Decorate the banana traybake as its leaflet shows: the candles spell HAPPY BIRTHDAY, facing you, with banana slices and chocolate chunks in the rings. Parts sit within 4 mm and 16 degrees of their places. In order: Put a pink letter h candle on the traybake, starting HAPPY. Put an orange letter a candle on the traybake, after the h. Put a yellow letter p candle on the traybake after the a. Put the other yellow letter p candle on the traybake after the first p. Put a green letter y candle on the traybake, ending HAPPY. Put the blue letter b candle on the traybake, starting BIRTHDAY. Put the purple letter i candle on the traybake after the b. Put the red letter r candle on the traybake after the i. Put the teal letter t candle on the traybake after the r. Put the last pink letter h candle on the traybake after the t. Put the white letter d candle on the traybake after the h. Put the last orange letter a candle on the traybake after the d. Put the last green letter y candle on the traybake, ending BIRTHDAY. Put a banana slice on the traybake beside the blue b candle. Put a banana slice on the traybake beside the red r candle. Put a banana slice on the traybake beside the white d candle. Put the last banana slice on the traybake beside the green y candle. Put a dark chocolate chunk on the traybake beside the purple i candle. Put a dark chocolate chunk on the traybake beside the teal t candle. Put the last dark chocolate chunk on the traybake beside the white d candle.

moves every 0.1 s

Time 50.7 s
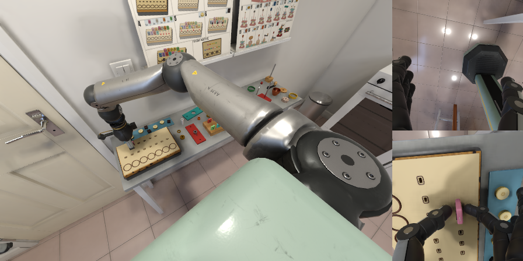C551 R416646350497600505449495586017t500482644i523590639m500517646r477590639e487547340 L375599240501600500580499560126t500576645i523426647m500426647r477426647e379503169 E463551

R501499500i500511492r500511492
R501496500i500507494r500507494
R502486500
R508477502i500501499r500501499
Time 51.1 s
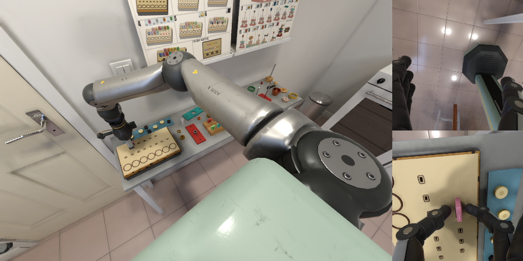C551 R416644350497600505449495586019t500481645i523600631m500518647r477600631e488546340 L375599240501600500580499560126t500576645i523426647m500426647r477426647e379503169 E463551

R526477508i500504496r500504496e523484515
R545482514i500504496r500504496e540485524
R557490519i500504496r500504496e552489527
R561497520499501500500e553493523
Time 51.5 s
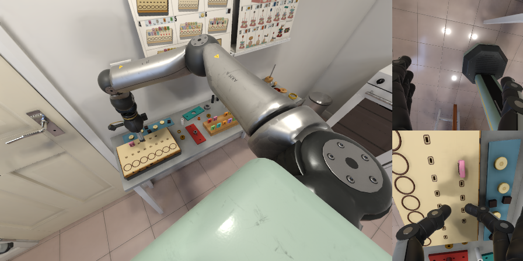C551 R433636356497600505449494586019t500481645i523600632m500518647r477600632e505540350 L375599240501600500580499560126t500576645i523426647m500426647r477426647e379503169 E463551

R562499520
R561500519
R561500519500501499500
R562500520e555498506
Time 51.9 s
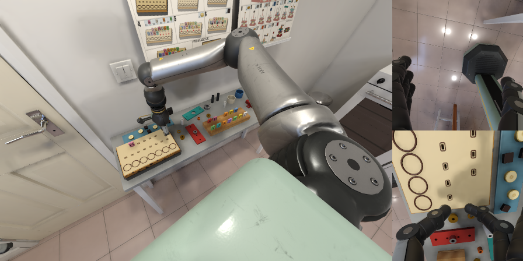C551 R459636364497600505450494587019t500481645i523600632m500518647r477600632e530539357 L375599239501600500580499560126t500576645i523426647m500426647r477426647e379503169 E463551

R561499520e555499502
R561499519500501500500e554500498
R561500520e554500494
R561500520499501499500
